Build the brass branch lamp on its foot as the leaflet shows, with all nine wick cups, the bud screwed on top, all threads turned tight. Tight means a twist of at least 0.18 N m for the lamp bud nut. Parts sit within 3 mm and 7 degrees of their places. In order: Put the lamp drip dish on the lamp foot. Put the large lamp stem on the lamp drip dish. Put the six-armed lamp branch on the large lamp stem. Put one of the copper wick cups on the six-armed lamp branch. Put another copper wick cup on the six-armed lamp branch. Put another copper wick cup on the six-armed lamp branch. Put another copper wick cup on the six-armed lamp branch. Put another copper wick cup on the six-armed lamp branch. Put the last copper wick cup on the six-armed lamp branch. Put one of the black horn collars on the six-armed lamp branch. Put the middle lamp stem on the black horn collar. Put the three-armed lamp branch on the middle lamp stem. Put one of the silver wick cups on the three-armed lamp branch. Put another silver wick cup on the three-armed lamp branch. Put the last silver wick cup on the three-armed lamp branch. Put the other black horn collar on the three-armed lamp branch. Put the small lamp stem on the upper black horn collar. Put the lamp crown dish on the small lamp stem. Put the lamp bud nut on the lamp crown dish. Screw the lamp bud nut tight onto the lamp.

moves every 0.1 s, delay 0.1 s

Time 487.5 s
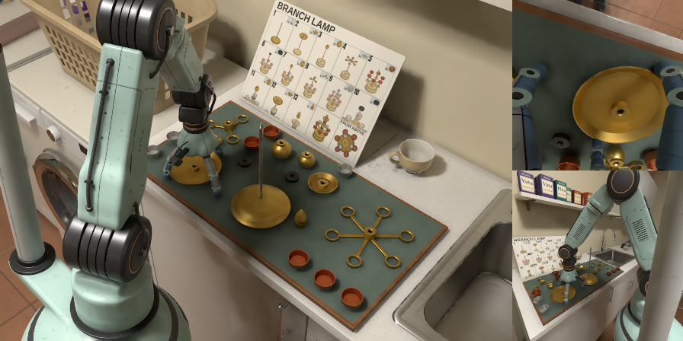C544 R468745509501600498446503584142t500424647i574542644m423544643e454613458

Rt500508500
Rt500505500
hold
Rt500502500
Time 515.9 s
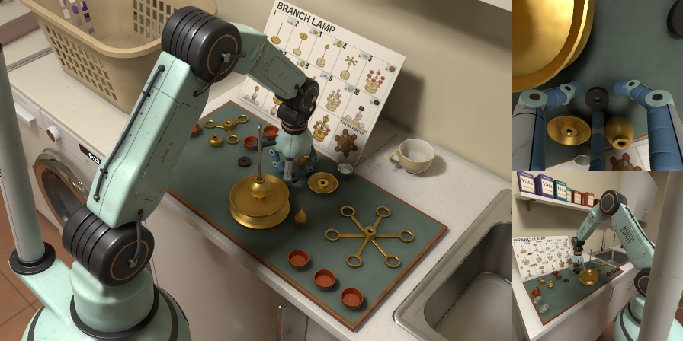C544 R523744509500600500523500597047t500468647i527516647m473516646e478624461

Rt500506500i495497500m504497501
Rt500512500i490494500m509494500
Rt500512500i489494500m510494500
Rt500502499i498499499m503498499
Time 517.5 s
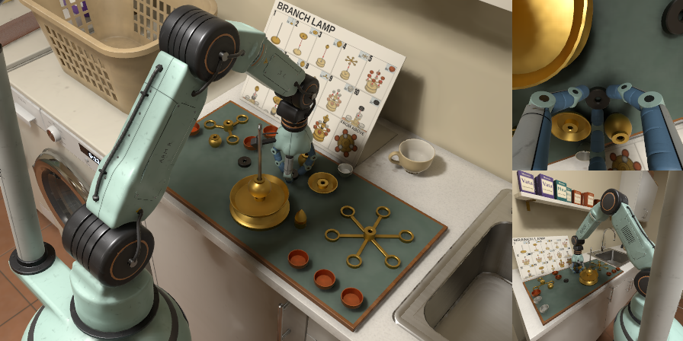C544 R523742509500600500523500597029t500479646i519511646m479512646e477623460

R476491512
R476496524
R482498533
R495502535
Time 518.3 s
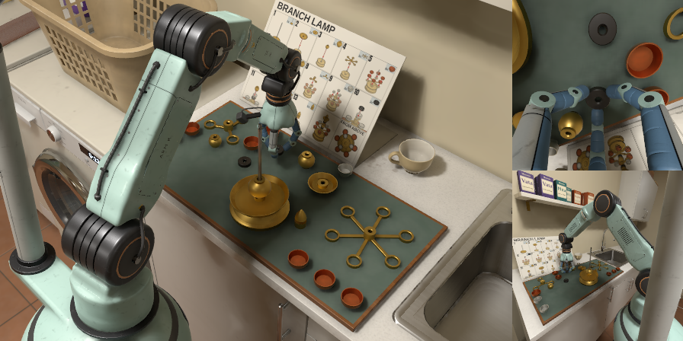C544 R515741528500600499524501597029t500479646i519511646m479512646e475629469

R500509500i496497498m506498498
Rt500501500i499499500m502499500
Rt500499500i501501500m499500500
R500499500t500497500i502502500m497501500
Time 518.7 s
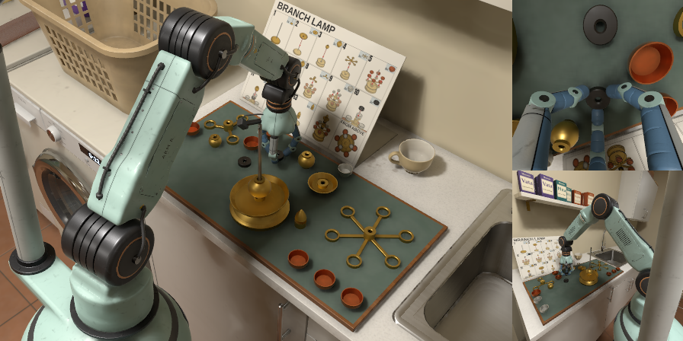C544 R515744528500600500524500597029t500479646i519510646m478513647e475630470

Rt500495500i504503500m496502500
Rt500491500i507504500m493504500
Rm496502500
Rm498501500
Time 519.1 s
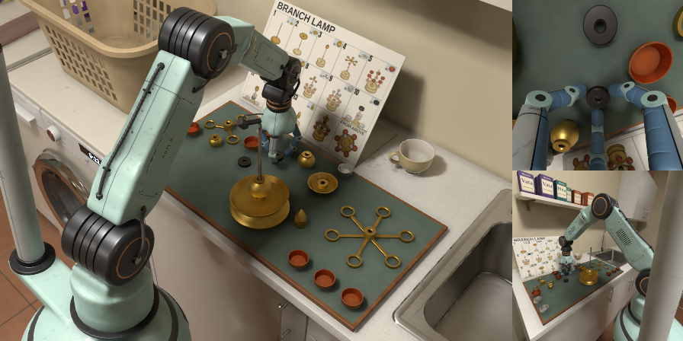C544 R515744528500600500524500597039t500473646i523513646m474514647e475629470

R500499500
R500490500
R502480498t500501500m501500500
R507472490501499500500t500504499i496498499m505497498
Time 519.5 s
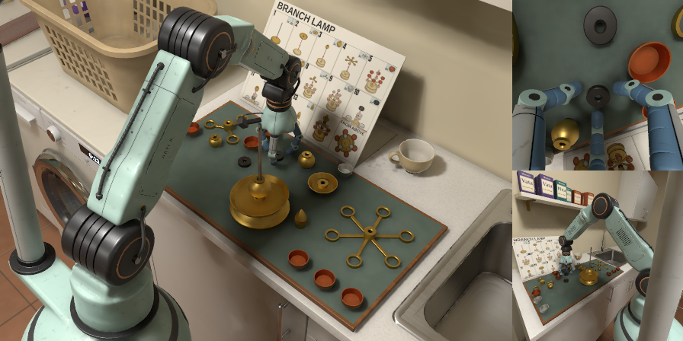C544 R515741528500600500523500597047t500468646i527515646m472516647e474627468

R514468480502498500500t500503500i498499500m503499500
R520474470503497500500t500503499i496498499m504498498
R525482463503496500500t500500501i500500501m500500501
R527491460503496500500t500502499i497499499m503498499
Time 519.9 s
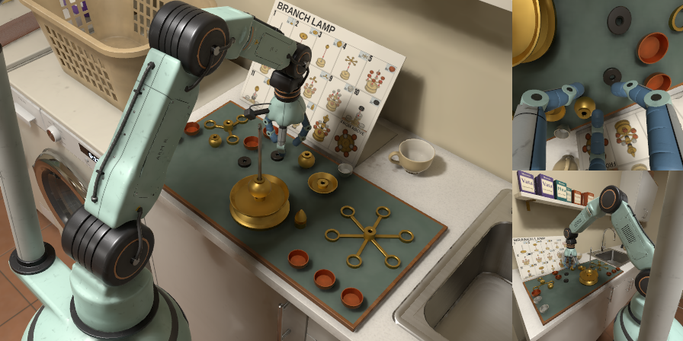C544 R522729518500600504520496598040t500472646i524514646m476514646e474620457

R528497459503497500500t500499501i501501501m498501501
R528502459503497499500m499501501
R528504459503497499500t500499501
R528504459503497499500
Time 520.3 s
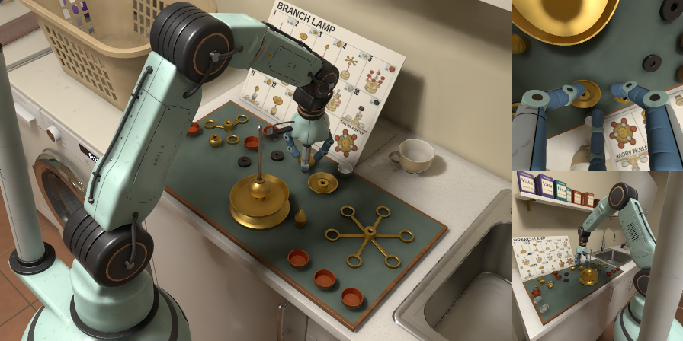C544 R533728502500600508515492598040t500471647i524514646m476514646e476618450

R528504459503497499500
R528504459503497499500
R528504459502497499500
R528504459502497499500
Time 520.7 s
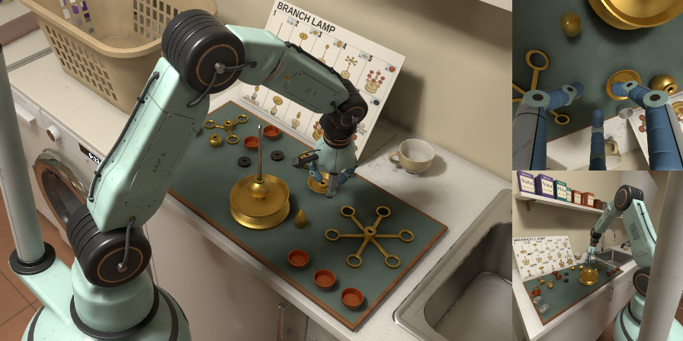C544 R545730484500599514510486599042t500471647i525514647m475515647e481617443

R528505459503496500500
R527505460503497499500
R526504462503497499500
R521503469502497499500
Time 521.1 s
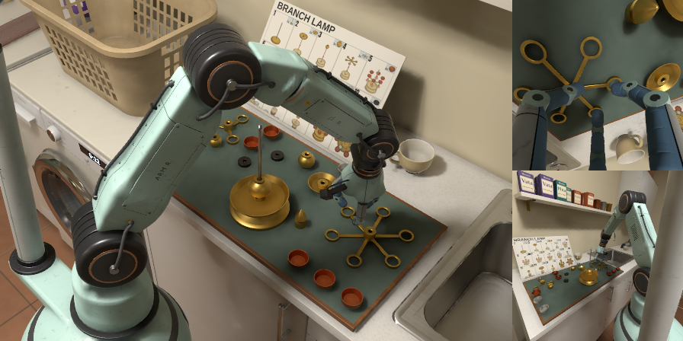C544 R557732466500598518505482598042t500471647i525514647m475515647e488620436

R515502479
R507501489
R502500497500500500500
hold
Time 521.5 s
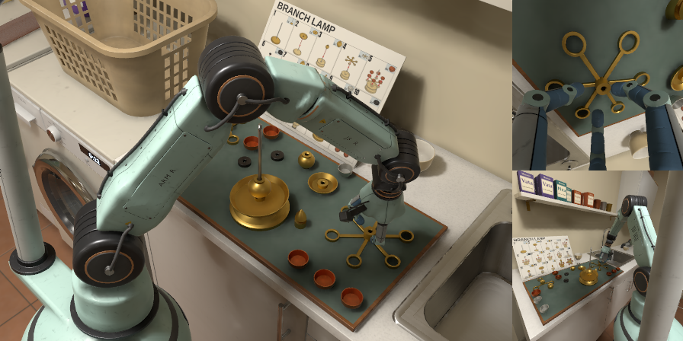C544 R564732455500598520502480598042t500471647i525514647m475515647e493622432

hold
hold
R499507502
R498515504
R498520505
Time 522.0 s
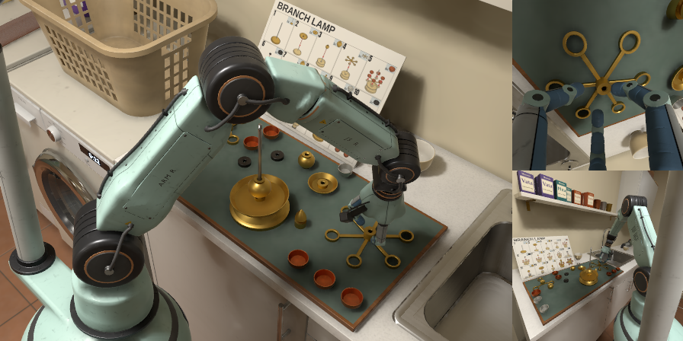C544 R564734456500598520502480598042t500471647i525514647m475515647e493622432

R499520505
R500515504
R499510502
R500505501
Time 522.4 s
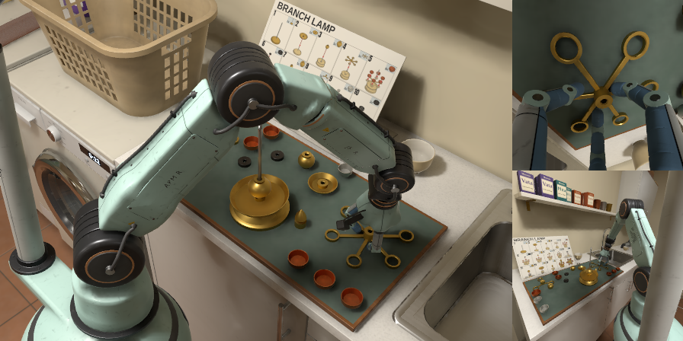C544 R564742458500598520502480598042t500471647i525514647m475515647e496625434

hold
hold
Rt500507500i495497500m506496500
Rt500513500i490494500m511493500
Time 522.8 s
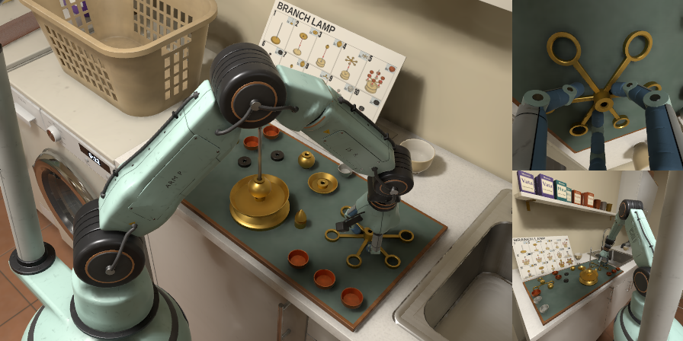C544 R564743458500598520502480598041t500471647i525514647m475515647e497626434

Rt500513500i490494500m511493500
Rt500506500i492495500m502499499
Rt500501498i497498497m507497496
Rt500505495i490495493m514493491
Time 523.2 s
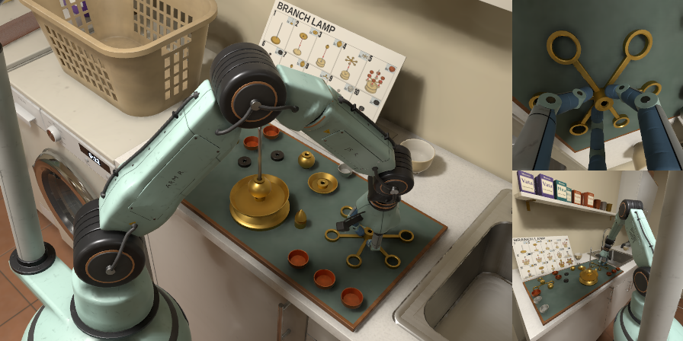C544 R564743458500598520502480598023t500484647i517509648m479511648e497626434

Rt500511492i483491488m522488487
Rt500511494i482491489m522488487
Rm521491489
Rt500506497
Ri482495491
hold
Rm520493489
hold
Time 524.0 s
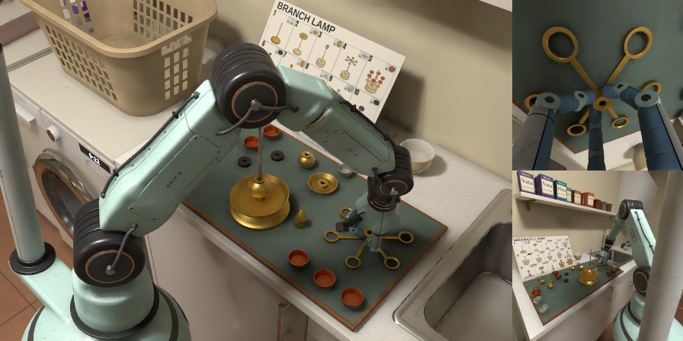C544 R564743458500598520502480598016t500489642i517505644m482507645e497626434

Rm521493489
R499497500
R499490498i482496491
R498481497
R491469500500498499500
R482460504500497500500i481496491
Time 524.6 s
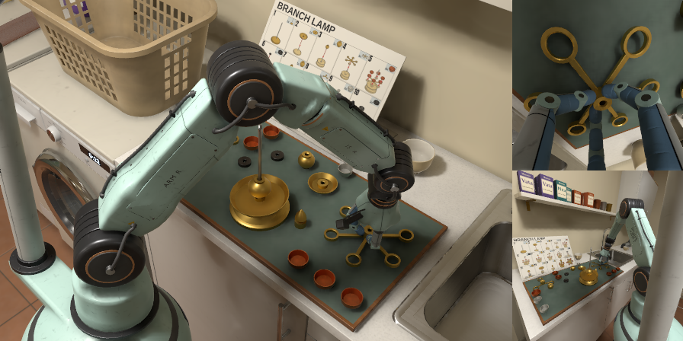C544 R563737457500598520502480598016t500489642i517505644m482507645e492622433

R475456509500496500500
R471456511500495500500
R469457512500494501500
R469457513500494501500
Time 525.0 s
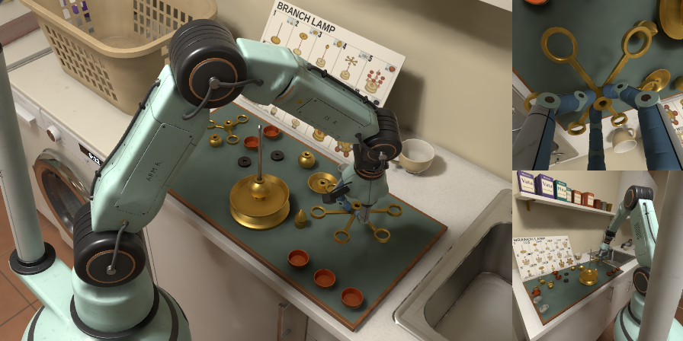C544 R551719461500598520495480598016t500489642i517505644m482507645e476612432

R469457513500495501500i481496490
R469457513500495501500m521493489
R469457513500494501500
R470457512500494500500
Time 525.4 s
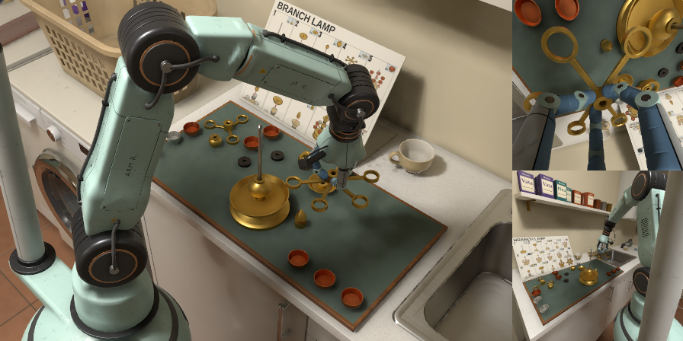C544 R539702466498598520489480597016t500489642i517505644m482507645e464606430

R470457513501495500500
R469457513501495501500
R469458513500495501500
R468461514500494501500i481497490
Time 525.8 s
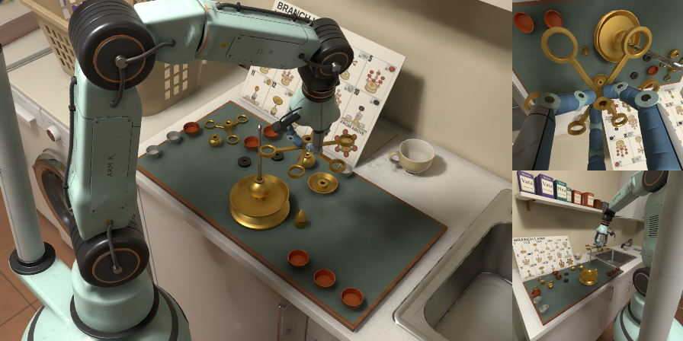C544 R526684472497598520481480596016t500489642i517505644m482507645e450603426

R463470515500494501500
R461480516501495501500
R468494513501496501500m522494489
R478504509
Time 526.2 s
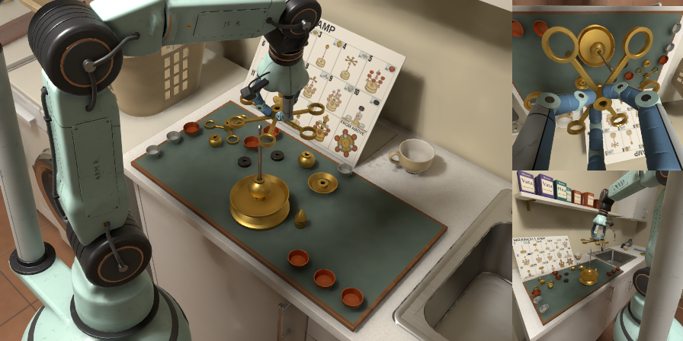C544 R510671478495598519474480594016t500489642i517505644m482507645e439601420

R490505505500499501500
Rm522493488
R500500500t500505498
hold
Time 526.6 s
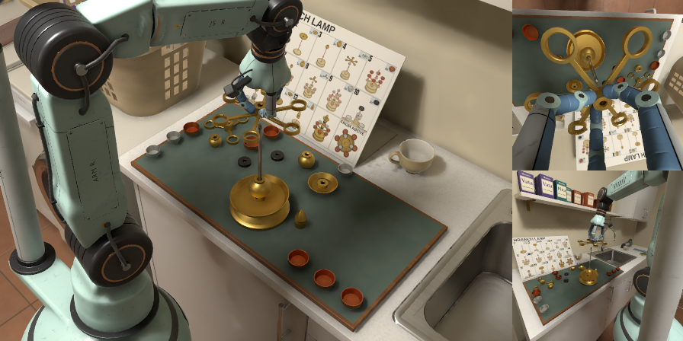C544 R504672481494598519472480594016t500489642i517505644m482508646e437601419

R500500500501500500500
R500504500502500500500i480497490
R500509500503500500500
R500513501504500500500
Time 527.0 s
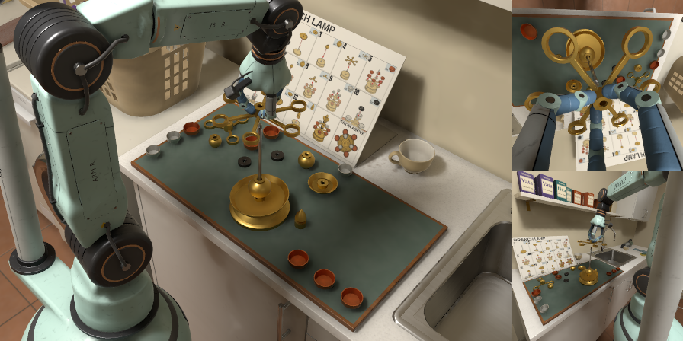C544 R504674481494598521471478593016t500489642i517506644m482508646e437601419

R500513501504500500500
R499510500
R499507500
R500506500
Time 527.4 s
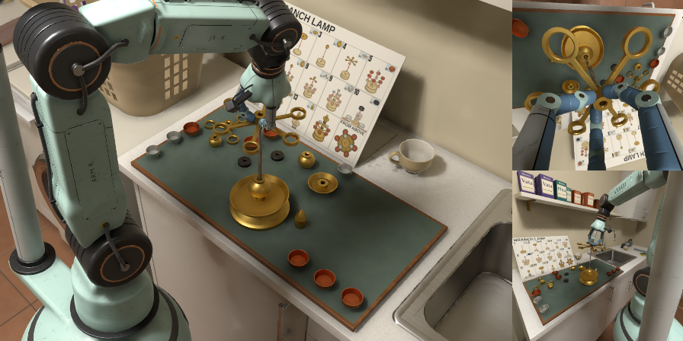C544 R504680481493597525471474592016t500489642i517506644m482508646e437601419

R500505500
Rm523494488
hold
hold
